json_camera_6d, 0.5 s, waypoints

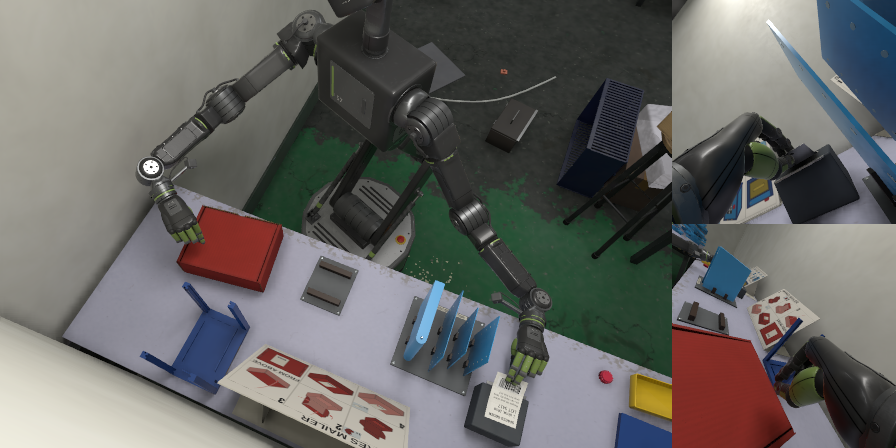R -369 44 1245, 27 74 62, 52 44 -74, 0, tips 15 37 124, 19 48 125, 7 44 68, -10 42 60, -22 40 55. L 435 382 1131, -37 93 1, 15 5 99, 0, tips 15 -40 124, 23 -52 125, 7 -52 125, -10 -40 64, -21 -39 58. Base. Camera 1280, 1 -46 -89
{"right": {"position": [-0.369, 0.044, 1.245], "rotation": [0.815, -0.517, 0.263, 0.515, 0.438, -0.737], "gripper": 0.000, "thumb": [0.015, 0.037, 0.124], "index": [0.019, 0.048, 0.125], "middle": [0.007, 0.044, 0.068], "ring": [-0.010, 0.042, 0.060], "little": [-0.022, 0.040, 0.055]}, "left": {"position": [0.435, 0.382, 1.131], "rotation": [-0.917, -0.367, 0.155, 0.147, 0.051, 0.988], "gripper": 0.000, "thumb": [0.015, -0.040, 0.124], "index": [0.023, -0.052, 0.125], "middle": [0.007, -0.052, 0.125], "ring": [-0.010, -0.040, 0.064], "little": [-0.021, -0.039, 0.058]}, "base": [0.000, 0.000, 0.000]}

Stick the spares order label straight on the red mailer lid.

{"right": {"position": [-0.368, 0.043, 1.245], "rotation": [0.815, -0.517, 0.263, 0.515, 0.438, -0.737], "gripper": 0.000, "thumb": [0.015, 0.040, 0.123], "index": [0.018, 0.050, 0.125], "middle": [0.007, 0.044, 0.069], "ring": [-0.011, 0.042, 0.060], "little": [-0.022, 0.040, 0.055]}, "left": {"position": [0.439, 0.350, 1.092], "rotation": [-0.917, -0.367, 0.155, 0.146, 0.052, 0.988], "gripper": 0.000, "thumb": [0.016, -0.047, 0.121], "index": [0.023, -0.048, 0.124], "middle": [0.006, -0.048, 0.123], "ring": [-0.010, -0.040, 0.059], "little": [-0.021, -0.040, 0.054]}, "base": [0.000, 0.000, -0.001]}
